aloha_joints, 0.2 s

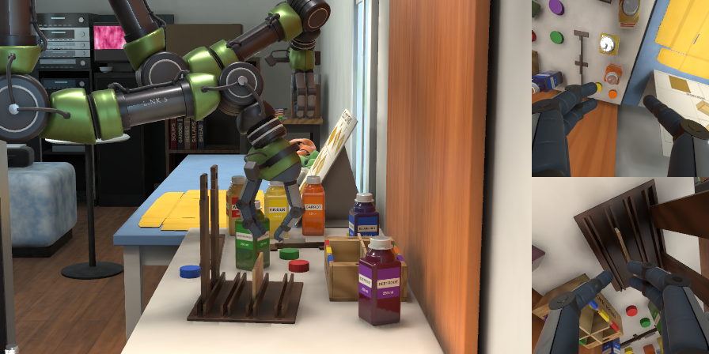R joints -16 -8 108 -19 -71 -140, 449 -133 129, -7 9 -99, -93 36 10, 18, tips 0 -18 146, 12 16 146, -12 17 147. L joints 17 17 103 -42 -109 -115, 512 423 282, 0 0 -100, -17 98 0, 60, tips 0 39 146, 12 -38 147, -12 -38 147. Torso joints 771. Base. Camera 475 -1487 425, -2 99 -15, 100 2 0
[0.289, 0.299, 1.800, -0.741, -1.898, -2.005, 0.47, 0.000, 0.039, 0.146, 0.012, -0.038, 0.147, -0.012, -0.038, 0.147, -0.283, -0.134, 1.877, -0.329, -1.239, -2.436, 0.14, 0.000, -0.018, 0.146, 0.012, 0.016, 0.146, -0.012, 0.017, 0.147, 0.771, 0.000, 0.000, 0.000]

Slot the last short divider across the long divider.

[0.288, 0.300, 1.797, -0.742, -1.896, -2.004, 0.48, 0.000, 0.039, 0.145, 0.012, -0.038, 0.146, -0.012, -0.038, 0.146, -0.252, -0.184, 1.903, -0.211, -1.182, -2.729, 0.14, 0.000, -0.019, 0.146, 0.012, 0.016, 0.146, -0.012, 0.017, 0.147, 0.771, 0.000, 0.000, 0.000]
